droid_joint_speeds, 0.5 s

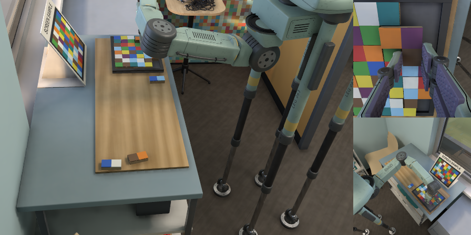R joints 0 101 82 108 77 95 -7, 499 -382 60, 0 1 -100, -98 21 0, 27. Torso joints 582. Base. Camera 943 936 879, -32 -68 -66, -93 35 9

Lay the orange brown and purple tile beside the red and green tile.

[0.00, -0.02, 0.02, 0.00, 0.02, -0.02, 0.01, 0.86, 0.000, 0.000, 0.000, 0.000]
